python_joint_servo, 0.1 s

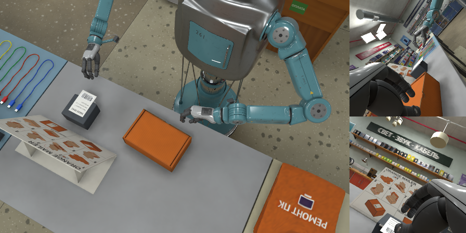R joints -26 69 2 106 36 15 40, 457 -383 986, 59 40 -70, 74 8 67, 23, tips 16 28 124, 21 65 125, 4 67 125. L joints 40 56 -64 122 58 -20 -12, 404 76 969, 31 -39 -87, -31 82 -48, 18, tips 15 -30 124, 22 -63 125, 4 -64 126. Torso joints 372. Base. Camera 835 305 2170, -32 -22 -92, -54 84 -1
right.servo_j([-0.461, 1.210, 0.040, 1.842, 0.628, 0.266, 0.695])
right.gripper.move(0.023)
right.move_thumb(0.016, 0.028, 0.124)
right.move_index(0.021, 0.065, 0.125)
right.move_middle(0.004, 0.067, 0.125)
left.servo_j([0.694, 0.970, -1.124, 2.130, 1.008, -0.353, -0.210])
left.gripper.move(0.018)
left.move_thumb(0.015, -0.030, 0.124)
left.move_index(0.022, -0.063, 0.125)
left.move_middle(0.004, -0.064, 0.126)
torso.move(0.372)
base.move(0.000, 0.000, 0.000)

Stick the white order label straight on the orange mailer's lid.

right.servo_j([-0.461, 1.209, 0.039, 1.843, 0.628, 0.263, 0.695])
right.gripper.move(0.026)
right.move_thumb(0.015, 0.026, 0.124)
right.move_index(0.021, 0.067, 0.125)
right.move_middle(0.003, 0.067, 0.125)
left.move_thumb(0.015, -0.030, 0.125)
